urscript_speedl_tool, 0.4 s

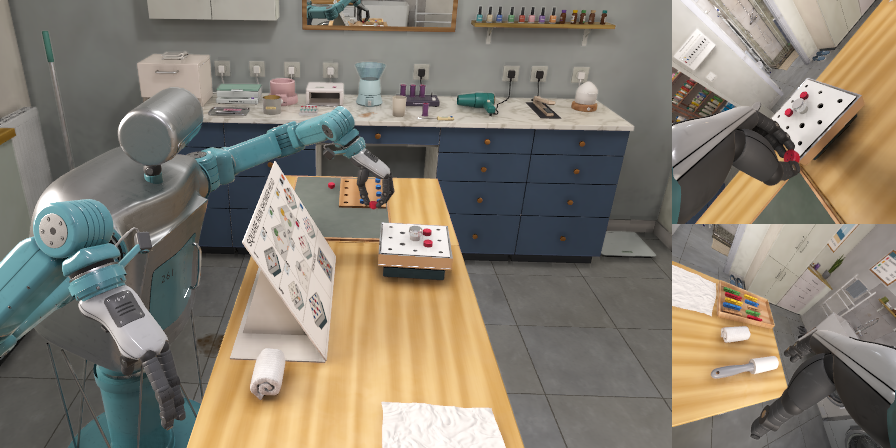R -229 516 573, 0 100 0, 71 0 -71, 96, tips 15 -12 123, 21 106 124, 4 106 125. L 105 619 1398, 0 100 0, -98 0 22, 16, tips 15 -31 124, 24 -61 125, 7 -61 125. Base. Camera 1588, 0 44 90, 100 -1 0

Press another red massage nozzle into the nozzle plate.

speedl(in_tool([0.000, 0.000, 0.000, 0.00, 0.00, 0.00]), a=5) # right
rq_move(0) # right
set_thumb([0.000, 0.000, 0.000]) # right
set_index([0.000, 0.000, 0.000]) # right
set_middle([0.000, 0.000, 0.000]) # right
speedl(in_tool([0.168, -0.163, -0.006, 0.00, 0.00, 0.37]), a=5) # left
rq_move(252) # left
set_thumb([0.000, 0.000, 0.000]) # left
set_index([0.000, 0.000, 0.000]) # left
set_middle([0.000, 0.000, 0.000]) # left
set_base([0.000, 0.000, 0.000])
